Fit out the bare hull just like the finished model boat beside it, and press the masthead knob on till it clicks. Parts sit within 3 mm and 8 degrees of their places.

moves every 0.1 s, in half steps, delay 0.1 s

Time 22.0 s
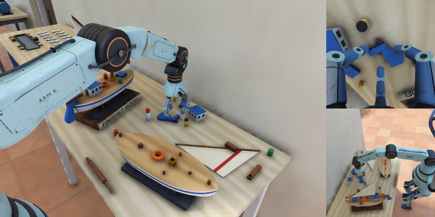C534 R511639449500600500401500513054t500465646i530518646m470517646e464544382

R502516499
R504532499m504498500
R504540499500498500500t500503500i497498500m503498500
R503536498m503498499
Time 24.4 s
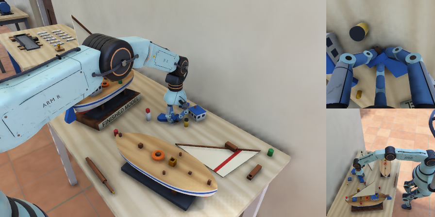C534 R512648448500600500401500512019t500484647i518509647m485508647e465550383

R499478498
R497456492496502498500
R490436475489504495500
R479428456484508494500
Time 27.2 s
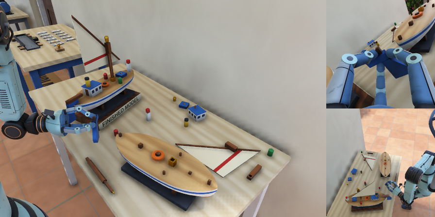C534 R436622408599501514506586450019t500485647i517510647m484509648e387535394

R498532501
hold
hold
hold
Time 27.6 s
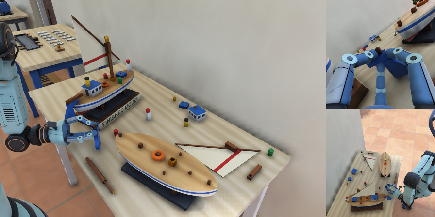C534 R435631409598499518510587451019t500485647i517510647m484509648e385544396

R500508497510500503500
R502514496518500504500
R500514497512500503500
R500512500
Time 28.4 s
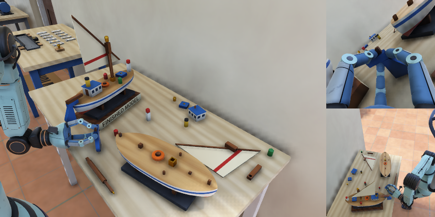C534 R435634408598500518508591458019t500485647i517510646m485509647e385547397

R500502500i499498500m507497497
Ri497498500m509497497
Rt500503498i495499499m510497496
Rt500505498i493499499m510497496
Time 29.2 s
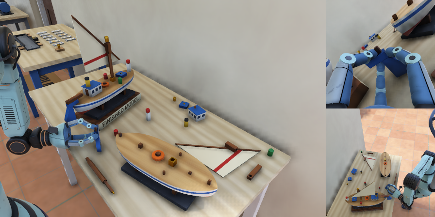C534 R435634408598500518507591458019t500484647i518509648m486508647e385547397

Rt500503500i499503498m502499499
Rt500504500i499504498m503499498
R500502500t500506499i497503498m505499497
Rt500503499i498500499m502499499
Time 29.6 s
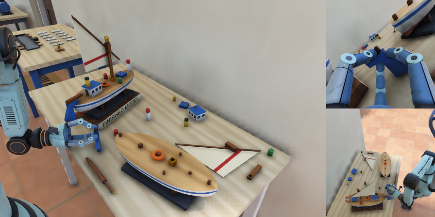C534 R435634408598500518507591458021t500483648i518511647m485508647e385547397

R499502498t500500499i500498500m500500501
R497502500t500497499i503499501m498501500
R494502499t500495499i504500501m496502500
R488500497t500489499i509504500m490507499
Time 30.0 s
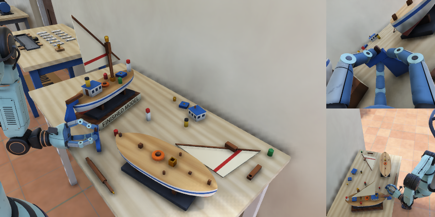C534 R435634408598500518507591458023t500482648i519511647m484508647e384548397

R475500496t500485499i509505500m486509499
R467500494t500489500i506504500m490507500
R465500493t500495500i503502500m495503500
R475500496
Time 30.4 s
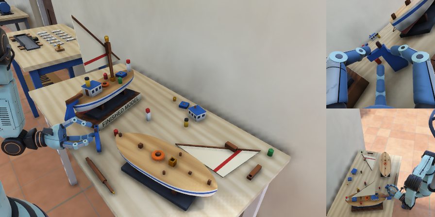C534 R430634407598500518507591458047t500468647i527515647m473515646e380548396

R489500498t500501500
hold
hold
hold
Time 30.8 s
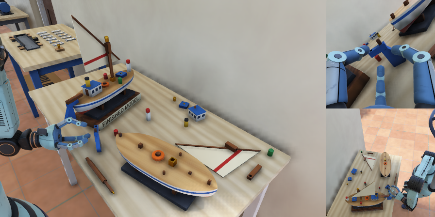C534 R427634406598500518507591458049t500467647i528516647m472516647e377548395

R500484497506504505500t500501500i498499500m501500500
R500466497511510512500t500505499i493496498m506497499
R500464497521520522500t500501500i498499500m501500500
R500470497528528529500t500506498i492496497m507496497
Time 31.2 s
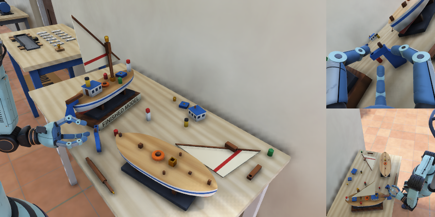C534 R427631406599504515502592462046t500469647i526515647m473516647e378542394

R499474498532532534500t500499500i502501500m499500500
R499476498532534534500
R502478499532536534500
R504480499533536533500
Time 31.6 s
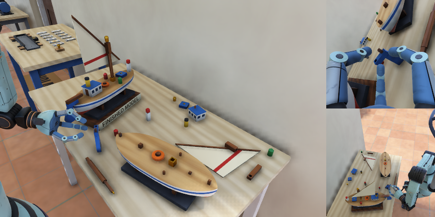C534 R427626405597525496474596486040t500471646i524514646m476514646e384526390

R504482499532536531500i501501501
R503482498532538531500
R503482498531540529500
R506482498531538529500
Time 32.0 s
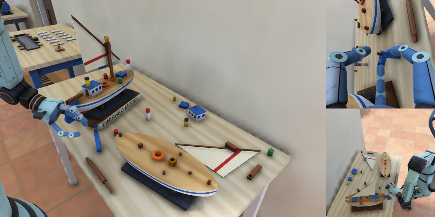C534 R427622404584550480453586519044t500470646i526515647m474515646e394512384

R507484500531540527500
R507484500531542527500
R508484501530542525500
R508484501530542525500
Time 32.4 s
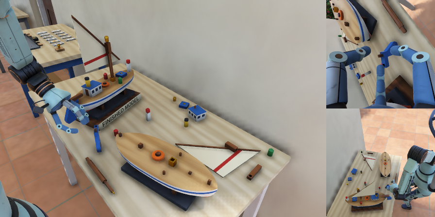C534 R428620404564571472448567553044t500470646i526515647m474515646e404501377

R511488502529542523500
R512490503530544521500
R515492507528546519500
R515494507527546520500
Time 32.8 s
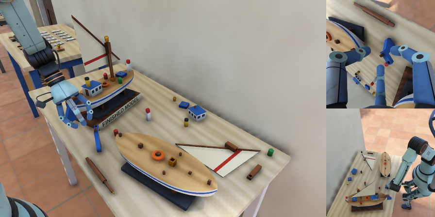C534 R429617405542587473461544581044t500470646i526515647m474515646e414493369

R515498507527546520500
R516500508527548517500
R515504511526548516500
R515506511524548517500
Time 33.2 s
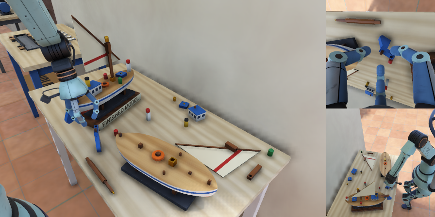C534 R432617406520596481488521597044t500470646i526515647m474515646e421489362

R515508511523548515500
R515512511522550514500
R514522510518544512500
R511526509514534510500
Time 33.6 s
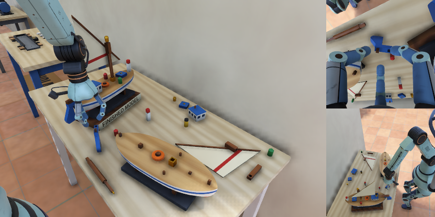C534 R435619409505600494524505597044t500470646i526515647m474515646e427488359

R506518505506520505500
R501506502
hold
hold
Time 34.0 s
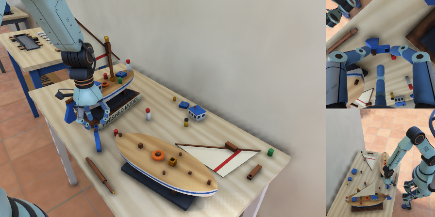C534 R436622411500600499539501592044t500470646i526515647m474515646e429489360

hold
hold
R497516500500488500500t500504501i495497500m503498501
R497532500500478500500
R498540501500484500500t500505500m504498500
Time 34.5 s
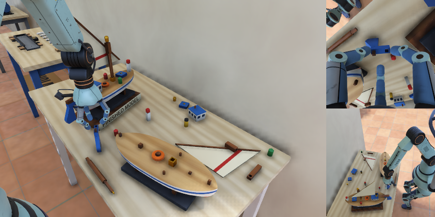C534 R436623411500600500536500593043t500470646i526515647m475514646e429490361

R500538500t500503499i496498499m504498499
R500526500t500507497i491495496m509495496
R500514500t500501500i499500500m501500500
Ri502501501
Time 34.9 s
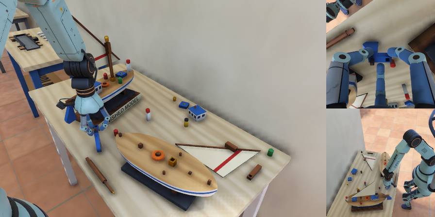C534 R436631411500600499529501596030t500476646i519511646m480512646e430494366

Rm497502502
hold
hold
Rt500505501i496498501m504498501
Ri496498501
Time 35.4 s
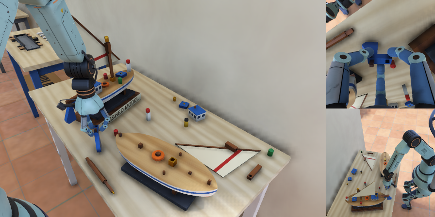C534 R436632411500600500529500596032t500476647i521512647m479512647e430494366

Rt500506501
Rt500505499i495497499m505497499
Rt500504499
Rt500504499i496497499m506496499
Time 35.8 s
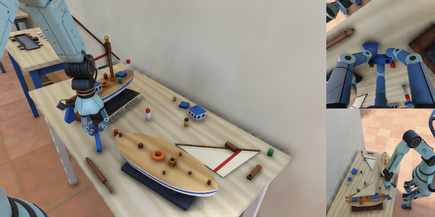C534 R436632411500600500529500596023t500482648i517510648m483510648e430494366

Rt500505498i494497498m506496498
Rt500506498i494497498m506495498
Rt500507498i493498498m507494497
Rt500506498i492499498
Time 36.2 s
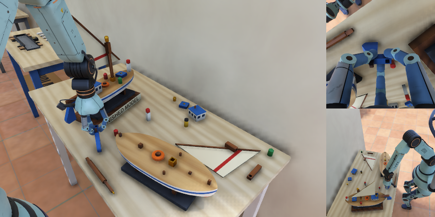C534 R436632411500600500529500596018t500484647i514507647m484510648e430494366

Ri493501498
hold
R499498498503500500500
R499482498506502501500
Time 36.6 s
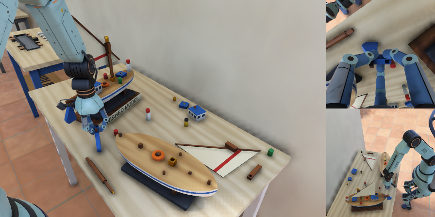C534 R436632411500600500529500596015t500486646i512507647m483510649e430494366

R502464499510508500500
R507458503523520501500
R511462505534532500500
R513468508540538501500
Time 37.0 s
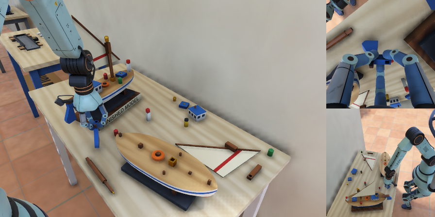C534 R436625411500600509536491593015t500487646i512507646m482509649e430489359

R514472510542540504500
R519478509537538508500
R521478509536540509500
R520480510534542513500
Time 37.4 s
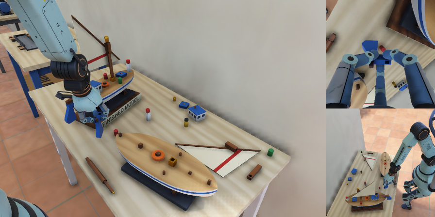C534 R440619414505593537561468572015t500487646i511507646m482509649e430483350

R520482510533542516500
R523482508530544518500
R525482507528544519500
R526482506525546521500
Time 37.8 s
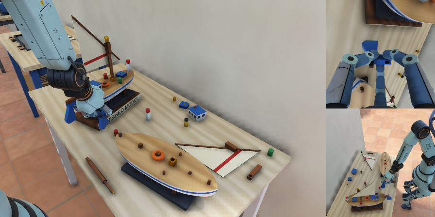C534 R444614416510582556583462540015t500487646i512507646m482509649e431482348

R527482503522544524500
R527482500517544527500
R529482496514546530500
R529484492509546530500
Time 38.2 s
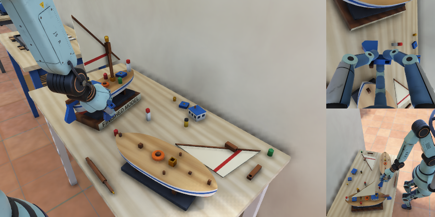C534 R450610417517575565597475504015t500487646i512507646m482509649e432482346

R527484486505546531500
R523488481501544532500
R521490475496544532500
R516494471491544531500
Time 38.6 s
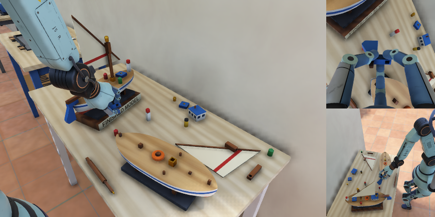C534 R456607414521576561595499470015t500487646i511507646m482509649e431480341

R513498471485542530500
R511502470479542532500
R509504471476540532500
R506508471472538530500
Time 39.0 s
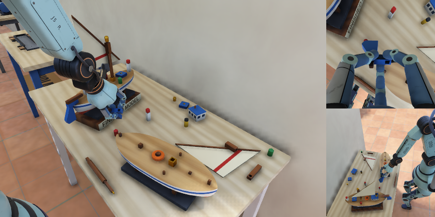C534 R459607408519587546579515440015t500487646i511507646m482509649e430478337

R506512471468536528500
R506518474464534526500
R503524480463532524500
R502532486465526520500
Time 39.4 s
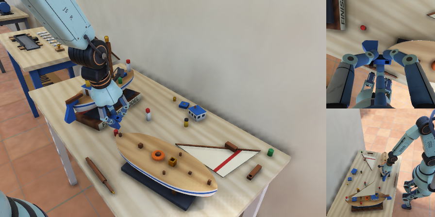C534 R460610401508597522556514418015t500487646i511507646m482509649e432479339

R503534493473518514500
R500524497486510508500
R499510498495504503500
hold
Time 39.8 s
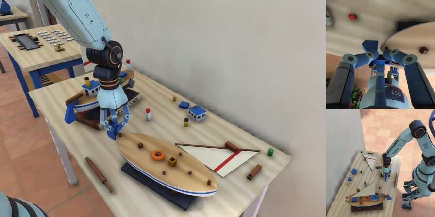C534 R460616398499600502542502409015t500487646i511507646m482509649e437485348

hold
R505504507491498504500
R510510510481496508500
R509518509483496507500
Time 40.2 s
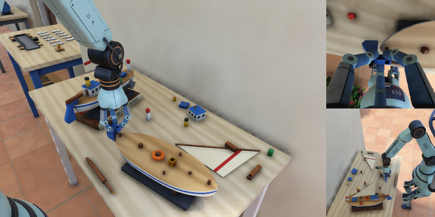C534 R460617398497600499542500409015t500487646i511507646m482509649e438486350

R502520503
R499518498
R499516498
R501516502
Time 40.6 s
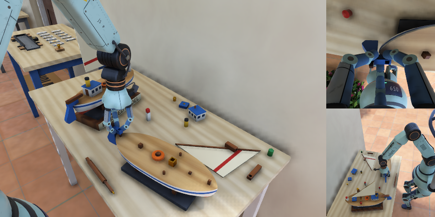C534 R461621399494599491544495410015t500487646i511507646m482509649e441490356

R500518500
R500512500
R500506500
hold
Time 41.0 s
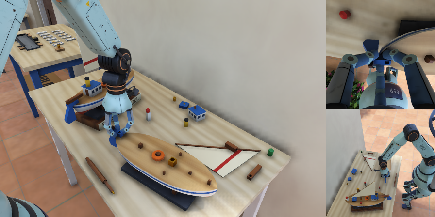C534 R461624399494599491544495410015t500487646i511507646m482509649e442491357

R500502500
Rt500496501i504502501
Rt500494501i506502501
Rt500493501
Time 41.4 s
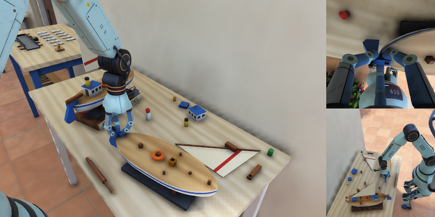C534 R461624399494599491543495410016t500486647i512507646m482509649e442492358

Rt500499500i502501501m504497498
R501500502t500505499i497500500m499501500
R501498502t500503499i499501500m496502500
R500498500t500500499i501503500m495502500
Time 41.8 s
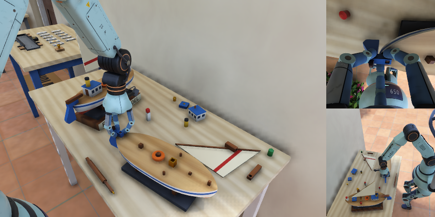C534 R461624399494599491543495410019t500483647i513507646m482510649e442492357

R499488498t500491500i508506500m492504499
R499474498t500479500i521513500m485509498
R498456501506498498500t500482500m488507498
R496440505513496493500i512507500m493505499
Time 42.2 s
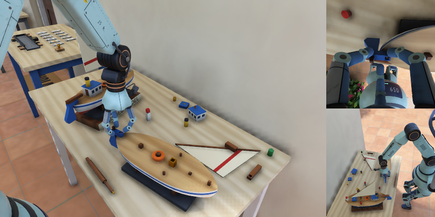C534 R461620399494600492544495410043t500471647i524514646m472515647e441490356

R492442513523494488500
R484462526536488484500
R479486540540482481500
R478502548542478480500
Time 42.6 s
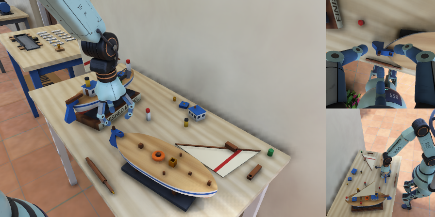C534 R459610404504599513550509414058t500464646i532519646m468518647e434482345

R475518557537474483500
R471536565528468485500
R473556561506466491500
R480570551482468498500
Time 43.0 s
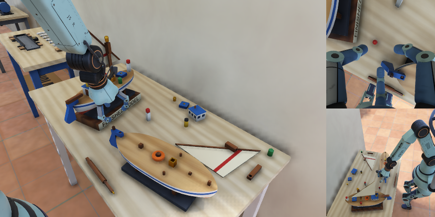C534 R454615417510593536569520430058t500463646i532519646m468518647e432483347

R486574539464472504500
R491570526456478507500
R497562512459484507500
R499554506469490505500
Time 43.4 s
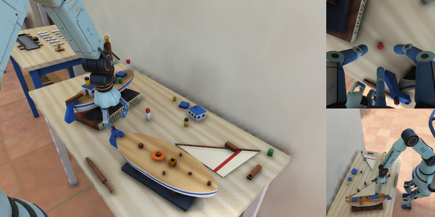C534 R451630424502599511581505441058t500463646i532519646m468518647e436495365

R500536503484496502500
R500516500
R500502500498500501500
hold
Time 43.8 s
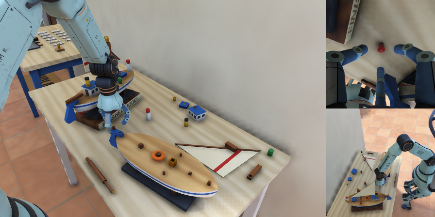C534 R451637424500600500582500443058t500463646i532519646m468518647e438504374

hold
hold
R501516502t500512500i491494500m511494500
R505534504
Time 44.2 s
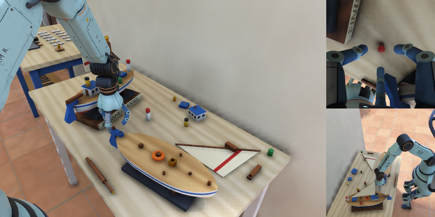C534 R451637424500600500582500443057t500464646i532519646m468518647e438504374

R505540504t500512500i490494500m511494500
R502534503t500512500i490494500m511493499
R500524500t500512500i490495500m511494499
R500512500t500512500i490494500m511494500
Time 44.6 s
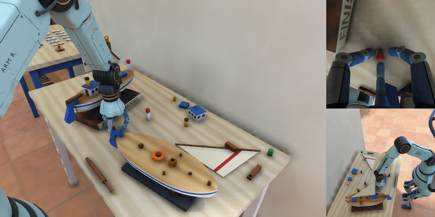C534 R451645425500600500582500443027t500480647i520511646m481511647e439509378

R500504500t500505500i491495500m504498500
Ri498499500m502499500
Rt500504497i494497496m506496496
Rt500510495i489494493m512493493
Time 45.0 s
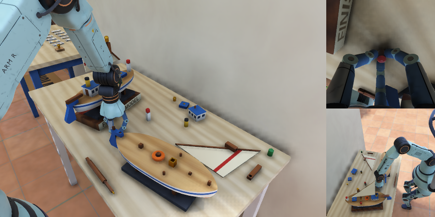C534 R451646425500600500582500443015t500486647i515509648m486508647e440510378

Rm512493493
hold
hold
R500478500504498499500i489493494m512494493
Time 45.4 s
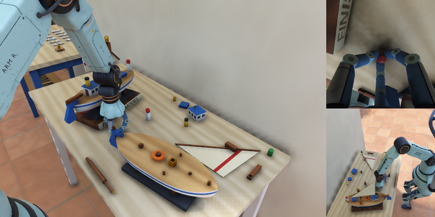C534 R451646425500600500582500443013t500488646i514508646m487507646e440510378

R503454498510498497500m513494493
R515432490524498493500t500509495i488493493
R530420483541496488500i487493493
R547420476549496482500m513493493
